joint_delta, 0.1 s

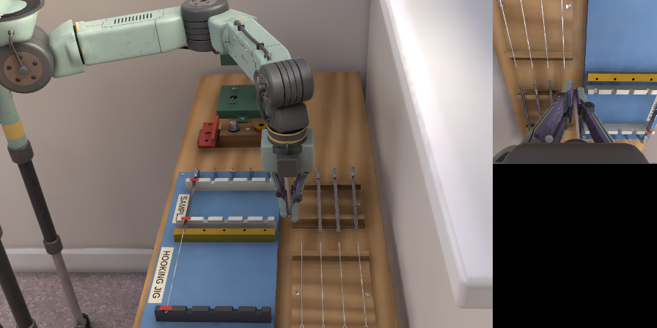R joints -14 92 84 88 -92 -96 21, 709 -285 59, 0 0 -100, -99 10 0, 5. Torso joints 589. Camera 645 -1151 785, 0 81 -59, 100 -4 -6

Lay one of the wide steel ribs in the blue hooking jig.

R485519512557531530466495 T499
